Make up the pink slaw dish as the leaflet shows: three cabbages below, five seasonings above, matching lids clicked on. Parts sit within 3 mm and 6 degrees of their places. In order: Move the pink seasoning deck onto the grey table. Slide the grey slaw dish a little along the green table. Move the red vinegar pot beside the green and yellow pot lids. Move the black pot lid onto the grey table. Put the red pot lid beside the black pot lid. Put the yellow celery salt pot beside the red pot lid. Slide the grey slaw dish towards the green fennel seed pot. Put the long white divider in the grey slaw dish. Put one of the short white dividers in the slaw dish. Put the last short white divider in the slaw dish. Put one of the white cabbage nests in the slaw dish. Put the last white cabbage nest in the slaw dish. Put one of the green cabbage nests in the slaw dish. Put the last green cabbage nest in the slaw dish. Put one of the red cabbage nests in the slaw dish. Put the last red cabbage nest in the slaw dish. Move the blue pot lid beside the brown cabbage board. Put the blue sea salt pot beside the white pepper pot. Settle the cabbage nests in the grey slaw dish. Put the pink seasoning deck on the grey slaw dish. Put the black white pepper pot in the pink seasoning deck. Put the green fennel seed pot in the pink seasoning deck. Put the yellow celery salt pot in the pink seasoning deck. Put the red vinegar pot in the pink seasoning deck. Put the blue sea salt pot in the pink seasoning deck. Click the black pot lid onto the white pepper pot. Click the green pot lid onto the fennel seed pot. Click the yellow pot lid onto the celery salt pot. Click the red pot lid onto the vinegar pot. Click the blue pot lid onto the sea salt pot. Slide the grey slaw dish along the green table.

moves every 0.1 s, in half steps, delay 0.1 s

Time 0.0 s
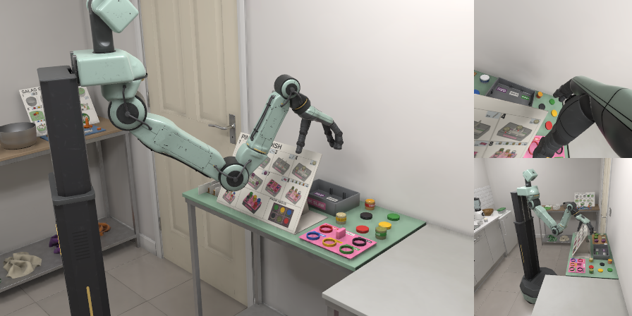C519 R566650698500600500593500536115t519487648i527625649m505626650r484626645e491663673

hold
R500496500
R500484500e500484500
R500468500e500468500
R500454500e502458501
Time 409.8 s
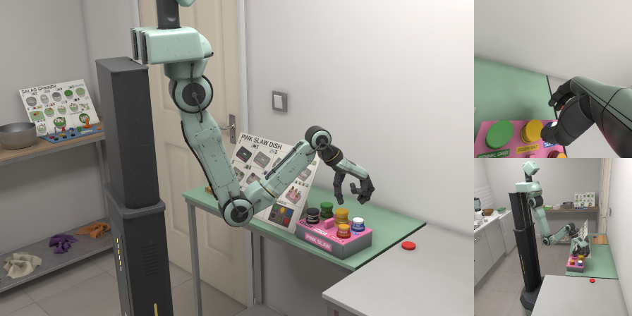C519 R593687665499600500599501512051t520521649i531591650m508591650r486548579e496679641

R585526468
R584526463499504497500
R579528455499506497500
R577528448499506497500
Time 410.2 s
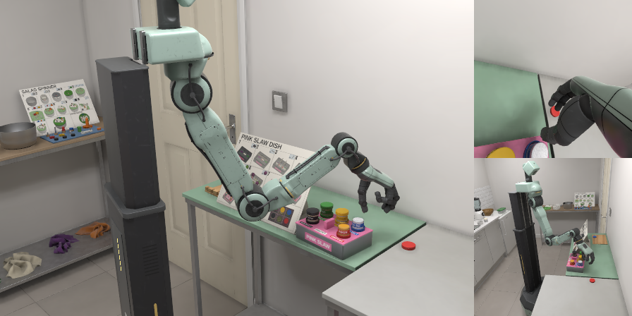C519 R612693657498600500600502509051t520521649i530591650m508591650r486548580e508675639

R573528443501506496500
R567526441
R561524443499504497500
R548520455
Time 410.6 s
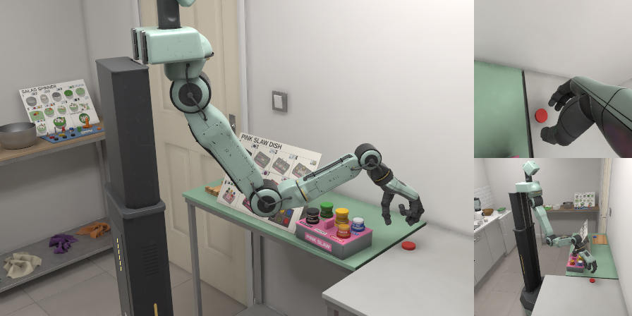C519 R628699645499600501600501505051t520521649i530591650m508591650r486548580e518669635

R530514470499502497500
R515506486499502497500
hold
hold
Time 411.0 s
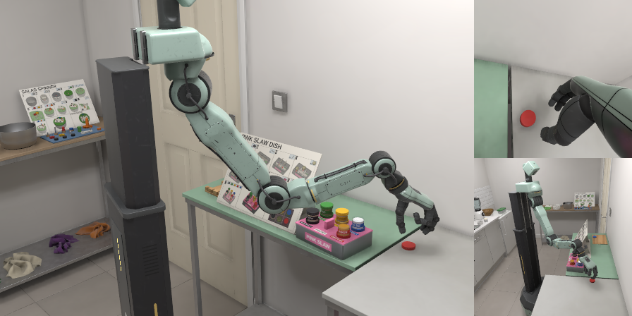C519 R636702638499600500600501503051t520521649i530591650m508591650r486548580e523666633

hold
hold
hold
hold
R499514512
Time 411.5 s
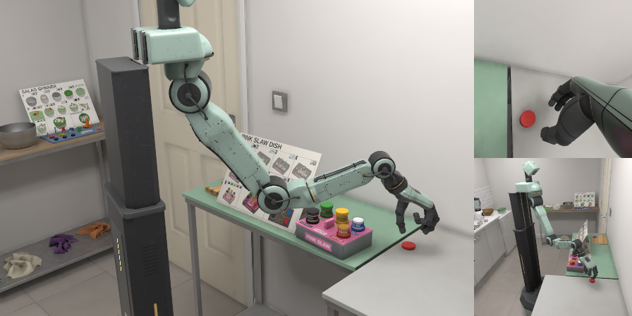C519 R636702638500600500600500503051t520521649i530591650m508591650r486548580e523666633

R499528523
R500542532
R501550534
R498550528
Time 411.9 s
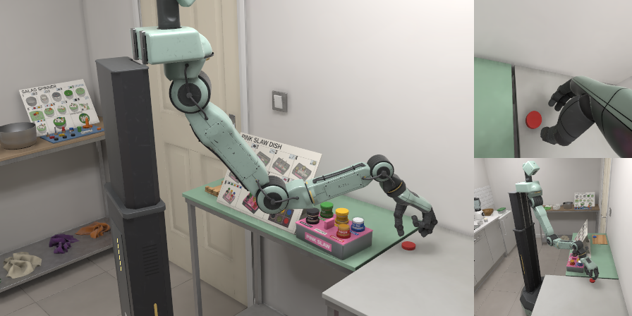C519 R636707642500600500600500503051t520521649i530591650m508591650r486548580e522667635

R499542516
R498534506
R499528502
R500518500
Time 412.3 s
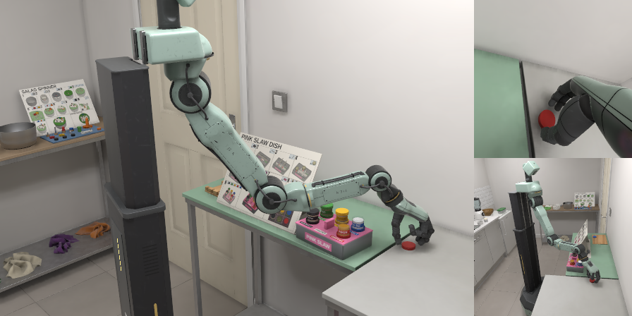C519 R636718646500600500600500503051t520521649i530591650m508591650r486548580e520668636

hold
hold
Rt500503500i500498500m500498500
Rt500506500i500495500m500495500
Ri500495500m500495500
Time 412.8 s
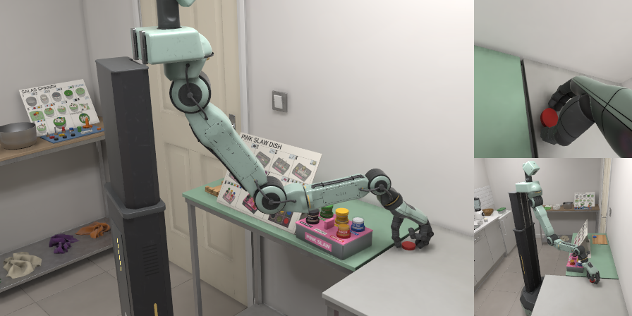C519 R636719646500600500600500503049t520521649i530589650m508589650r486548580e520668636

Rt500506500i500495500m500495500
Rt500506500i500495500m500495500
Ri500495500
Rt500504499i500499500m500499500r500500499
Rt500506498i500499499m500499499r500500497
R500498500r500500496
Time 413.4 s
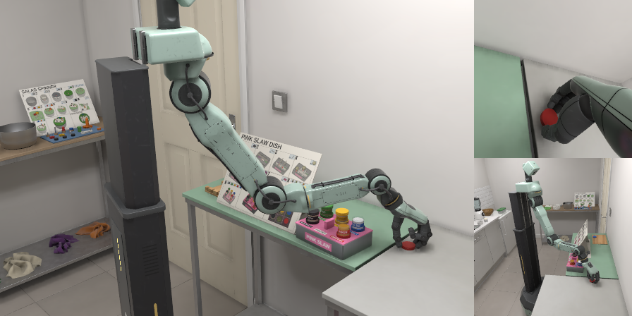C519 R636719646500600500600500503040t520525649i531584650m508584650r486548579e520668636

R497478501t500508499i500496499m500496499
R491454496r500500497
R466440486500498500500r500500497
R440440478500496500500
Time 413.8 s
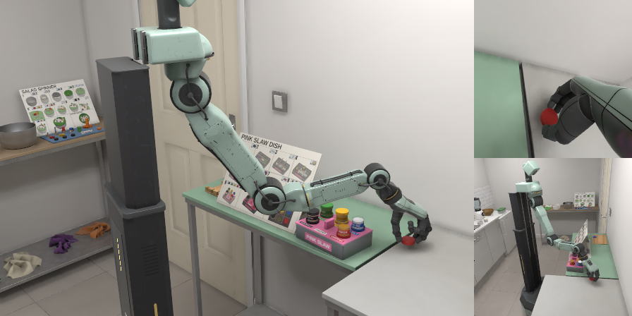C519 R634712646500600500600500503038t519526649i531583650m508584650r486548575e519668636

R422446473500496500500t501508499r500501498
R411454471499494502500
R405458476501494503500
R404458485501494503500r500501499
